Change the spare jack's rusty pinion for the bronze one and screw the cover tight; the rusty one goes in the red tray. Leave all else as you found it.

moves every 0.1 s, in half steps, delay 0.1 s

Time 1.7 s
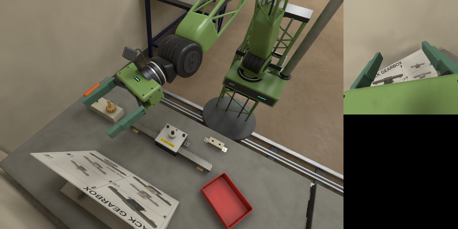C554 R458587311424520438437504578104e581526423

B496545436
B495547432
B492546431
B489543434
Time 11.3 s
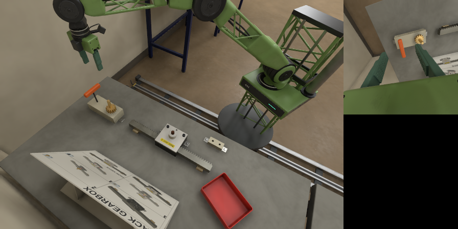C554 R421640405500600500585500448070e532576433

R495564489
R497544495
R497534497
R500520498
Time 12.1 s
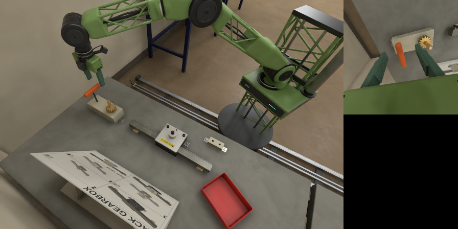C554 R420655403500600500585500448070e531578432

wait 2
R496508493500500500464
R489520488
R481538480502502500500
R476548475
R479554474
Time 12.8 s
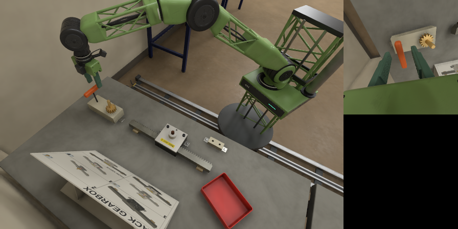C554 R417661400500600501585500447036e527586429

R486552485
R495548495
R498546499
R500534500
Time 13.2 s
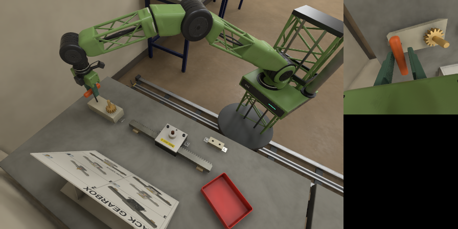C554 R414672397500600501585500447034e524591427

R500522500
R500510500
hold
hold
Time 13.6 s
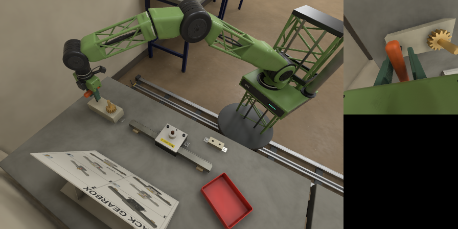C554 R414676397500600501585500447034e524592427

R500500500500500500466
hold
hold
hold
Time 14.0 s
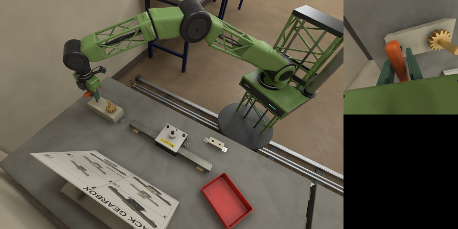C554 R414676397500600501585500447018e524592427

hold
hold
hold
hold
R500488500
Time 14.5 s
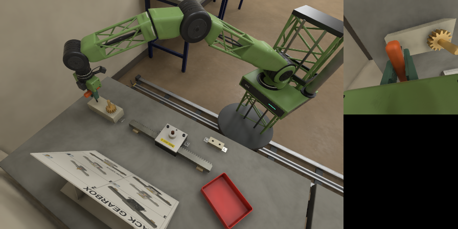C554 R414676397500600501585500447017e524592427

R500476500
R500458500
R500444500
R500432500
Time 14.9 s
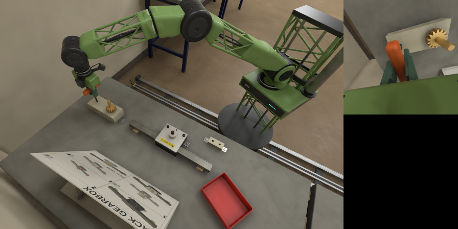C554 R414671397500600501585500447017e524590427

R500426500
R504426499500504500500
R512428497500510500500
R520438491500518500500
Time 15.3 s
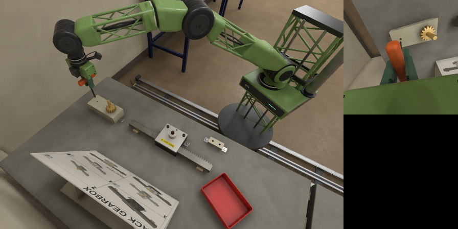C554 R415654397500600501584500445017e527586427

R532452486500526500500
R547466481500538500500
R560478478500550500500
R569492471500558500500
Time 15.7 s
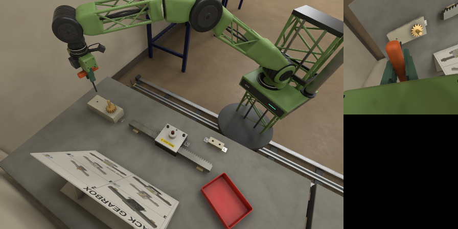C554 R423644393500600501568501427017e536574426

R577500469500564500500
R581502469500566500500
R580502467500566498500
R580504467500568498500
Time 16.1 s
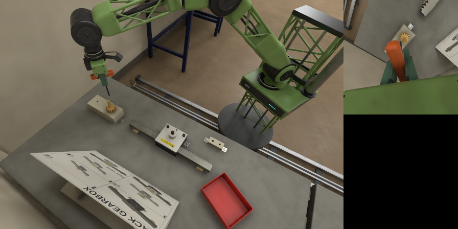C554 R440645386500600501526501403017e549559424

R581504469500568500500
R583502468500568500500
R581504469498568500500
R580504467498568500500
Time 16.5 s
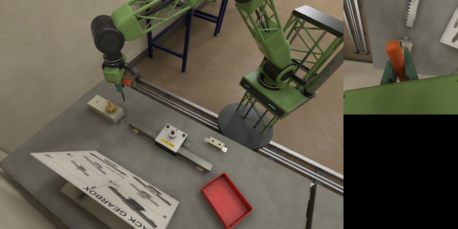C554 R458646379500600501474500404017e562548422

R581502469500568498500
R580504467500568498500
R581506469500568498500
R581502469500568500500
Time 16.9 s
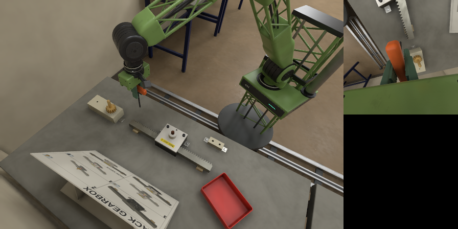C554 R476647372500600500429500430017e574540420

R579504469500568500500
R582506466500568498500
R579508467500566498500
R566512474500556500500
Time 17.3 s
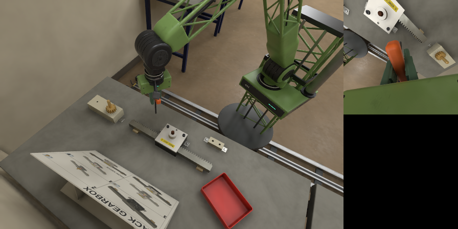C554 R494648365500600500403500474017e585534417

R547516481500540500500
R528518489500524500500
R515518494500514498500
R507512496
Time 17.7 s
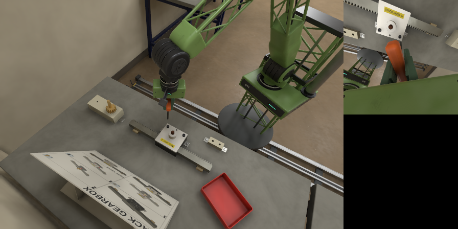C554 R503652362500600500400500501017e588532416

R501508498
R500506500
hold
hold
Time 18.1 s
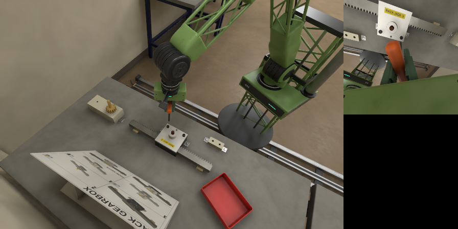C554 R504654362501600500400501503017e588532416

hold
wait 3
R500510500
R498522499
R495532497500502502500
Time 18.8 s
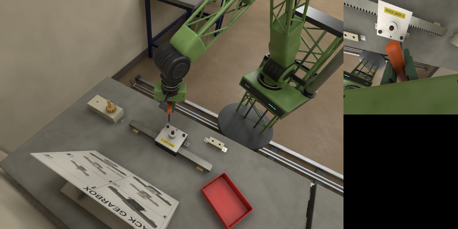C554 R504656361501600500400501502017e587533415

R496536499
R498532499
R500526500
R500518500
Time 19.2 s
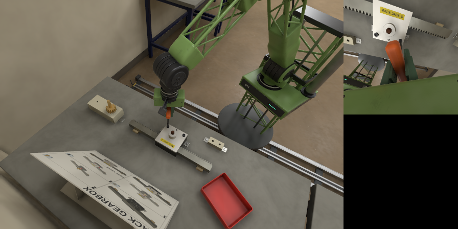C554 R503663361500600500400500503017e584535413

R500514500
R500508500
hold
hold
R500502500500466500500
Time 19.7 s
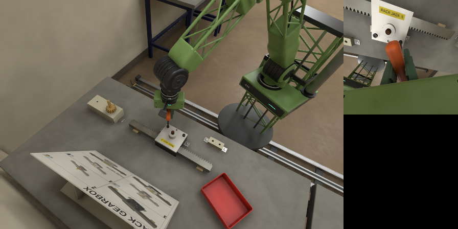C554 R503665361500600500400500503017e584536413

R500502500500434500500
R498502500500422500500
R498502500500420500500
R500502500500420500500
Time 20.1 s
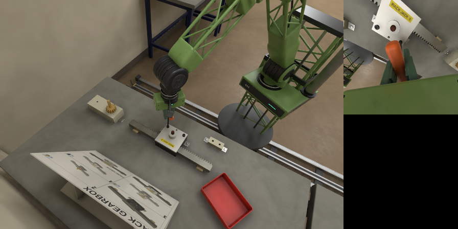C554 R503665361500600499406500465017e584536413

R500502500500422500500
R500502500500422500500
R498502500500420500500
R498502500500418502500
